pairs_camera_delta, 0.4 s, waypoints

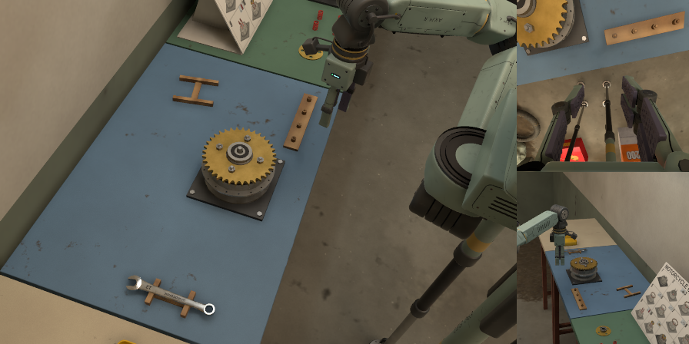R 148 -125 1032, -8 61 79, 50 -66 56, 52. Base. Camera 903, 8 -61 -79

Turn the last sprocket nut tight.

position x=+17 y=-7 z=+5 rotation rx=+0.1 ry=+0.1 rz=-0.1 grip=+38 | base forward=+0 left=+0 turn_left=+0.0
